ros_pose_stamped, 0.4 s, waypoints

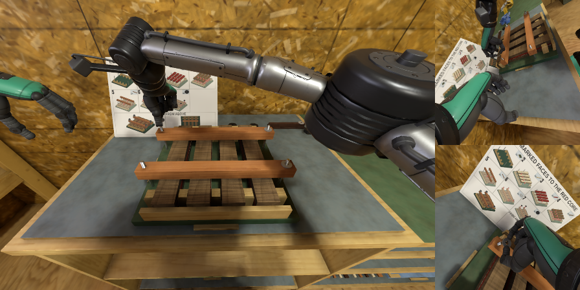R 571 166 522, 0 0 -100, 98 19 0, 8, tips 17 30 106, 18 62 107, 7 45 64, -10 42 57, -22 41 52. L 474 390 558, 0 0 -100, -44 90 0, 55, tips 15 -12 124, 21 -82 126, 4 -81 125, -13 -82 122, -28 -84 109. Base. Head 0 26. Camera 191 0 741, 78 0 -63, 0 -100 0
right_pose: {position: {x: 0.5714, y: 0.1661, z: 0.5222}, orientation: {x: 0.638, y: 0.770, z: -0.003, w: 0.000}}
right_gripper: {position: 0.0082}
right_thumb: {thumb_x: 0.0167, thumb_y: 0.0300, thumb_z: 0.1063}
right_index: {index_x: 0.0179, index_y: 0.0618, index_z: 0.1072}
right_middle: {middle_x: 0.0065, middle_y: 0.0446, middle_z: 0.0642}
right_ring: {ring_x: -0.0102, ring_y: 0.0423, ring_z: 0.0572}
right_little: {little_x: -0.0216, little_y: 0.0407, little_z: 0.0522}
left_pose: {position: {x: 0.4741, y: 0.3904, z: 0.5579}, orientation: {x: 0.227, y: -0.974, z: 0.001, w: 0.001}}
left_gripper: {position: 0.0548}
left_thumb: {thumb_x: 0.0151, thumb_y: -0.0118, thumb_z: 0.1242}
left_index: {index_x: 0.0214, index_y: -0.0818, index_z: 0.1256}
left_middle: {middle_x: 0.0039, middle_y: -0.0815, middle_z: 0.1253}
left_ring: {ring_x: -0.0127, ring_y: -0.0820, ring_z: 0.1220}
left_little: {little_x: -0.0279, little_y: -0.0838, little_z: 0.1091}
base: {forward: 0.0000, left: 0.0000, turn_left: 0.000}
head: {pan: 0.000, tilt: 0.452}

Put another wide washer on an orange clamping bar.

right_pose: {position: {x: 0.5716, y: 0.1701, z: 0.5148}, orientation: {x: 0.638, y: 0.770, z: 0.003, w: 0.001}}
right_gripper: {position: 0.0051}
right_thumb: {thumb_x: 0.0166, thumb_y: 0.0306, thumb_z: 0.1052}
right_index: {index_x: 0.0181, index_y: 0.0582, index_z: 0.1056}
right_middle: {middle_x: 0.0065, middle_y: 0.0446, middle_z: 0.0641}
right_ring: {ring_x: -0.0105, ring_y: 0.0417, ring_z: 0.0577}
right_little: {little_x: -0.0213, little_y: 0.0407, little_z: 0.0522}
left_pose: {position: {x: 0.4741, y: 0.3903, z: 0.5580}, orientation: {x: 0.227, y: -0.974, z: 0.000, w: 0.001}}
left_gripper: {position: 0.0545}
left_thumb: {thumb_x: 0.0151, thumb_y: -0.0121, thumb_z: 0.1242}
left_index: {index_x: 0.0214, index_y: -0.0820, index_z: 0.1256}
left_middle: {middle_x: 0.0038, middle_y: -0.0822, middle_z: 0.1251}
left_ring: {ring_x: -0.0128, ring_y: -0.0825, ring_z: 0.1220}
left_little: {little_x: -0.0278, little_y: -0.0840, little_z: 0.1091}
